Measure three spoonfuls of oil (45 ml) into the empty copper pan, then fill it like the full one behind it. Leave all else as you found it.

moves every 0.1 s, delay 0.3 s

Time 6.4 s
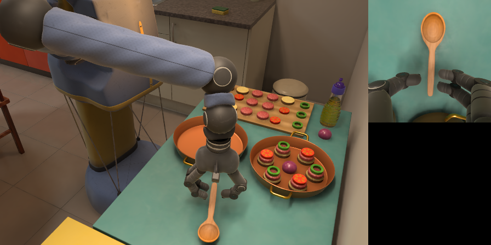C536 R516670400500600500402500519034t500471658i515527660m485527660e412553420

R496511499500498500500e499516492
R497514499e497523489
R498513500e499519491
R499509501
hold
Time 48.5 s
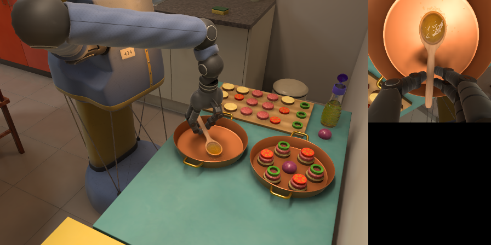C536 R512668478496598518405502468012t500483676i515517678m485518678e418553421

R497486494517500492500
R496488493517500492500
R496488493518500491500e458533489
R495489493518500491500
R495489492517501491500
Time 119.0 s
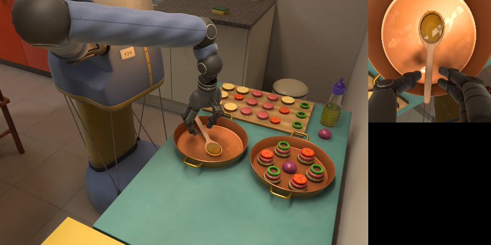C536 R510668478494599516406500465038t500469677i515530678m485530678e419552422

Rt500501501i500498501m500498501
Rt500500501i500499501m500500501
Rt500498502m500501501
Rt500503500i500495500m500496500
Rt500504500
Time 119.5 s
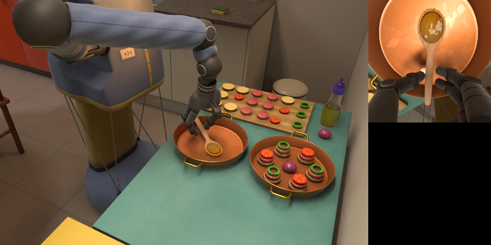C536 R510669478494599516406500465024t500478675i515523677m485524677e419553422

Rt500505500i500495500m500495500
Rt500504500i500495500m500496500
Rt500504500i500495500m500496500
Rt500499500i500499500m500495500
Rt500503499i500497499m500498499
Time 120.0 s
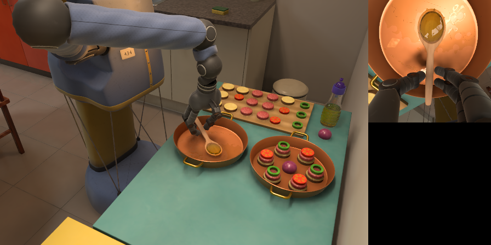C536 R510669478494599516406500465019t500479676i515520678m485521678e419553422

Rt500510496i500493497m500495497
Rt500515494i500490496m500492496
Rt500514494i500490496m500491497
Ri500490496
hold
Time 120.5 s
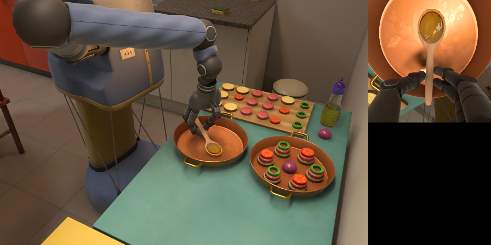C536 R510669478494599516406500465014t500481676i515517678m485518678e419553422

hold
R500494501501500499500
R499488500504500498500
R498484497508500496500
R497483496512500494500
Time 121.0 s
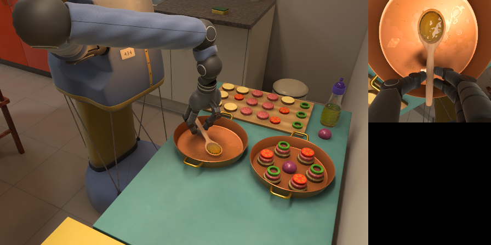C536 R510669478494599516406500465013t500482676i515517678m485518677e419553422

R497484495515500493500
R497486494517500492500e455528484
R497487494518500492500e455530485
R496487493518500492500
R496488492518500492500
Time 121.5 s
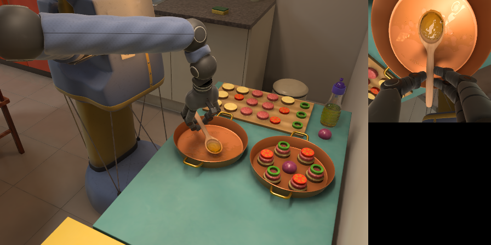C536 R509662477502595532407514466013t500483676i515517678m485518677e404560416

R495489492518500492500
R495490491518500492500
R495491491518500492500
R496493491518501492500
R495494491518501492500
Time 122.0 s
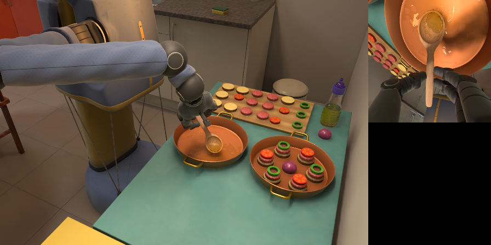C536 R508655473515577562411538474013t500483676i515517678m485518677e382576409

R495494491518500492500e475530498
R495495491517500492500
R496496492516500492500
R496497492515500493500
R496498494511500495500
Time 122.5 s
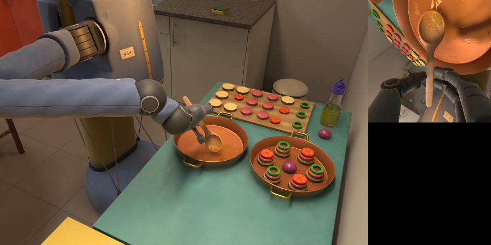C536 R505651468525550583418556491013t500483676i515517678m485518677e367594407

R498498498507500497500
R499498500
R500499501
hold
hold
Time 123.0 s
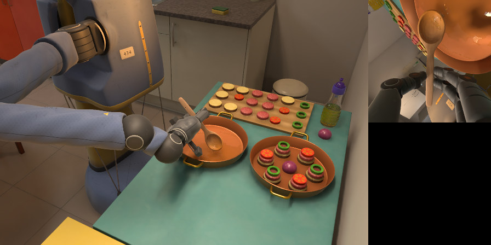C536 R504649464529527592424565504013t500483676i515517678m485518677e360605407

hold
hold
hold
hold
hold
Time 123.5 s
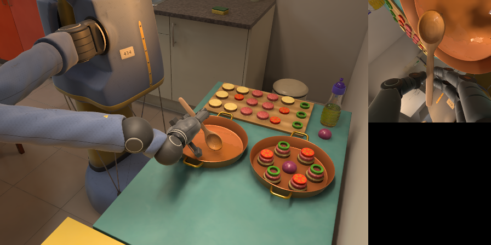C536 R504649464529527592425565505013t500483676i515517678m485518677e360606407

R500498503498500500500
R501498505496500502500
R503498507491500504500
R504499510487500506500
R506498513482500508500
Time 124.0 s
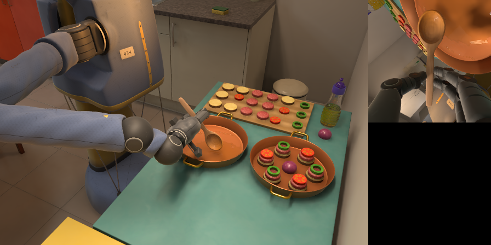C536 R504649464529527592425565504013t500483676i515517678m485518677e360606407

R506499515478500510500
R506499516475500511500e532452504
R506500516475500512500e538448507
R507500515475500512500
R506502512475500512500
